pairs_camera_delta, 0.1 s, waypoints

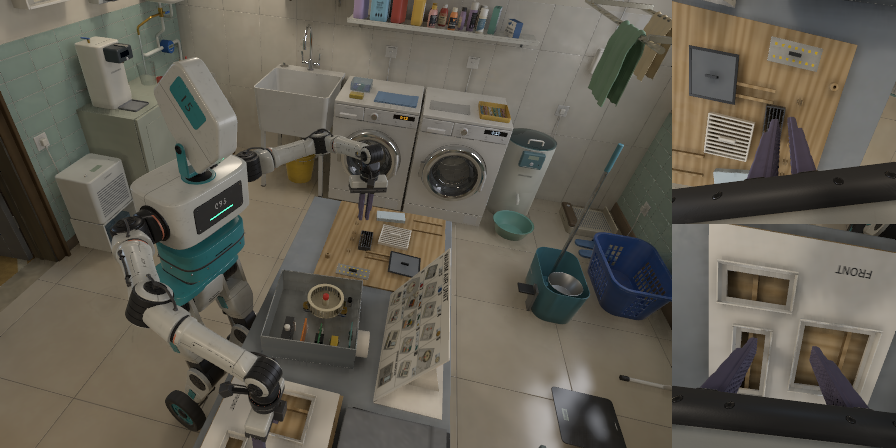R -166 516 1009, -7 79 61, 22 -59 78, 79. L 103 -30 1545, -7 78 62, -99 3 -14, 13. Base. Camera 1105, 7 -79 -61

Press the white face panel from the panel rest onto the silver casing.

R: position x=+0 y=-1 z=+0 | L: rotation rx=-0.3 ry=+0.1 rz=-0.1 | base forward=+0 left=+0 turn_left=+0.0
